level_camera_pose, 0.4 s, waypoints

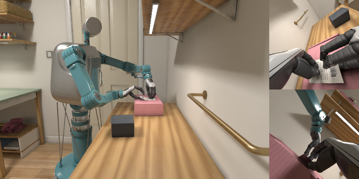R 52 267 1163, 88 48 -2, 48 -88 -1, 21, tips 15 29 124, 21 65 126, 4 65 125. L 115 278 1162, -1 100 3, -48 -3 88, 4, tips 15 -37 125, 21 -56 125, 4 -56 125. Base. Camera 378, 0 19 98, 100 0 0
R513567541588548498548412499021t500500500i500500500m500500500 L529569540499600503452497588004t500500500i500500500m500500500 B500500500

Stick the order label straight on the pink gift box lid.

R513567541588548498548412499022t500500501 L529571540499600503452497588004
